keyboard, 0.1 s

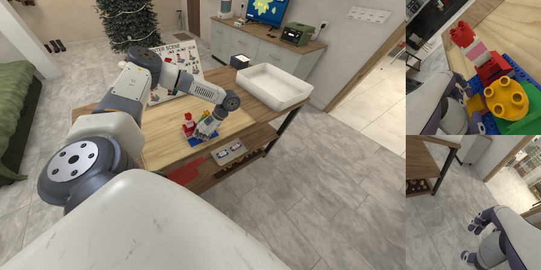R 599 375 -28, 0 100 0, 50 0 87, 38, tips 15 20 125, 24 73 126, 6 74 125, -10 40 66, -21 39 60. L 7 532 412, 0 100 0, 89 0 46, 16, tips 18 -25 107, 19 -67 107, 6 -45 63, -10 -43 56, -22 -41 51. Base. Head 40 52. Camera 1364, 0 78 62, 100 0 0

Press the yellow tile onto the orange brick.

L> f1 x15
